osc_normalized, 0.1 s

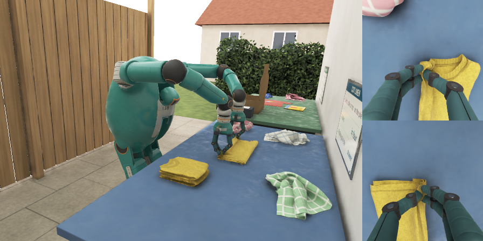R 492 -105 855, 1 0 -100, -100 1 -1, 0, tips 0 -9 146, 12 5 146, -12 4 146. L 492 174 852, 1 2 -100, 100 -1 1, 0, tips 0 8 145, 12 -6 147, -12 -5 146. Base. Camera 794 -1176 1290, -42 87 -26, 89 45 4

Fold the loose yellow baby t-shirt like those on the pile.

[-0.011, 0.001, -0.001, 0.000, 0.000, 0.000, 0.83, 0.000, -0.106, 0.025, 0.000, 0.094, 0.018, 0.000, 0.094, 0.019, -0.011, 0.004, 0.000, 0.000, 0.000, 0.000, 0.82, 0.000, 0.100, 0.025, 0.000, -0.094, 0.019, 0.000, -0.088, 0.019, 0.000, 0.000, 0.000]
